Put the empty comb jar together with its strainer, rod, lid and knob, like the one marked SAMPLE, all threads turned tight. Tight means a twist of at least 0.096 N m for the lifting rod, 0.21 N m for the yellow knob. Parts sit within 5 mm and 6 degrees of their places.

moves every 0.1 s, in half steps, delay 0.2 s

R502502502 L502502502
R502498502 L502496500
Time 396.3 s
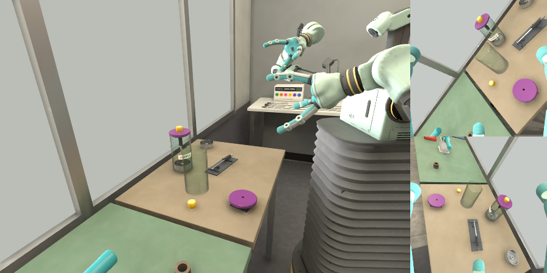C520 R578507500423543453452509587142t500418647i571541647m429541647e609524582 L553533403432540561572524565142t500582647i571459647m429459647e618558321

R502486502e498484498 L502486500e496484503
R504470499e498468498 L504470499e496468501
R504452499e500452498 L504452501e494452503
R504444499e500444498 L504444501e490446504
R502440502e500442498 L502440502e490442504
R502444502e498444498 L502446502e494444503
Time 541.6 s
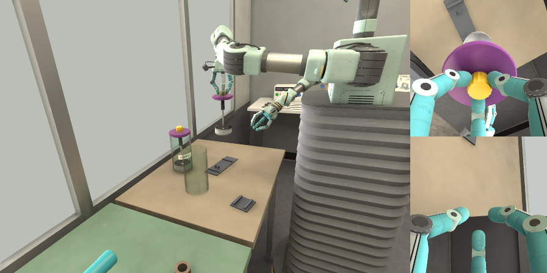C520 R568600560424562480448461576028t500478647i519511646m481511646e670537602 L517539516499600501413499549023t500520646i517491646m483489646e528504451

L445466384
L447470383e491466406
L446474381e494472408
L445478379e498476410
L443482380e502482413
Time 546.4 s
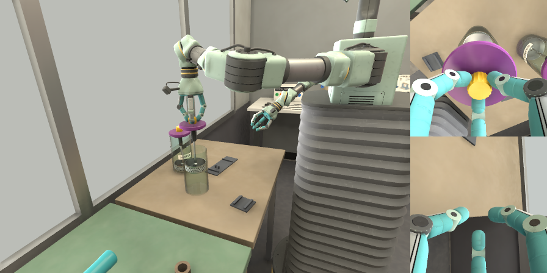C520 R568600560424562480448461576028t500478647i519511646m481511646e670537602 L485555450499600501413499549023t500520646i516491646m483490646e524510392

L502578496
L503558498
L503542498
L502528499
L502524499
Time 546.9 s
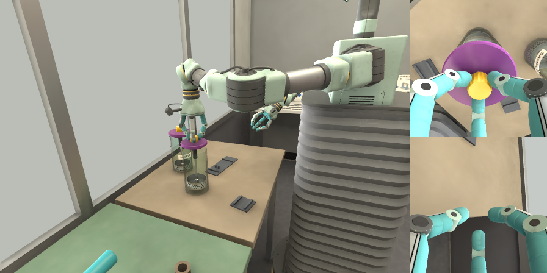C520 R568600559424562480448461576028t500478647i519511646m481511646e670537602 L486572450499600501413499549023t500520646i516491646m483490646e525522391

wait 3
L502504499t500487494i486509492m515509492
Lt500495498i494504497m507504497
Lt500501500i501500500m499500500
Lt500502500i501499500m498499500
Lt500503500i502499500m497499500
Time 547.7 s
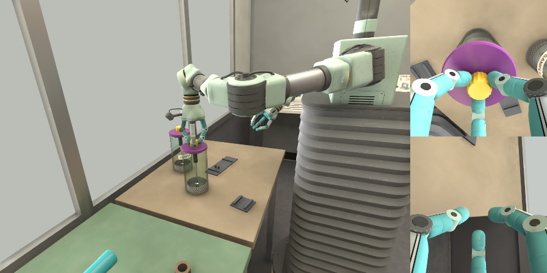C520 R568600560424562480448461576028t500478647i519511646m481511646e670537602 L485576450499600501413499549024t500521646i517491646m483489646e525524391

Lt500504500i503498500m497498500
Lt500506500i507496500m495497500
Li506496500m495498500
hold
hold
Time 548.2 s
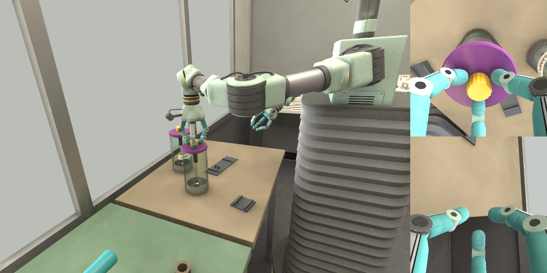C520 R568600560424562480448461576028t500478647i519511646m481511646e670537602 L485576450499600501413499549036t500527646i522488646m478487646e525525391

L503498498
L502480499
L502454496
L505428485510496508500
L513414471520490518500
L522426447535480532500
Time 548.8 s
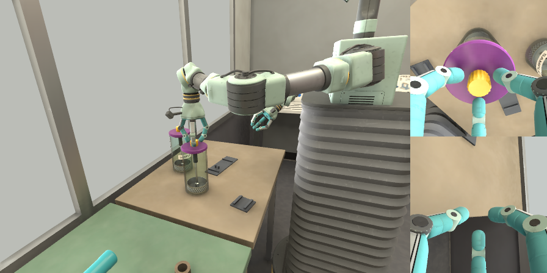C520 R568600560424562480448461576028t500478647i519511646m481511646e670537602 L485573450499600501413499549042t500529646i525486646m475486646e525523391

L529446427551474544500
L534468415559470549500
L531476414563472548500
L528480425558476543500
L523482440551482535500
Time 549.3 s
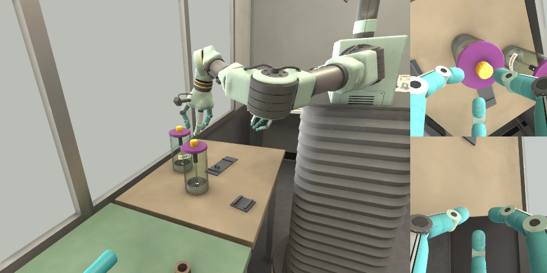C520 R568600560424562480448461576028t500478647i519511646m481511646e670537602 L489559440474593525411467532042t500529646i525486646m475486646e537521365

L517486462536488525500
L510492482522494513500
L507498496
L502502499503500501500
hold
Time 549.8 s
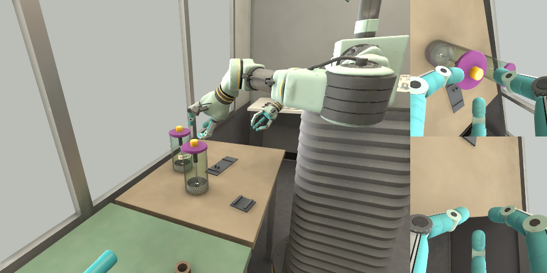C520 R568599559424562481448461576028t500478647i519511646m481511646e670537602 L492555428449572547420440505042t500529646i525486646m475486646e560518341

hold
hold
L504500500
hold
hold
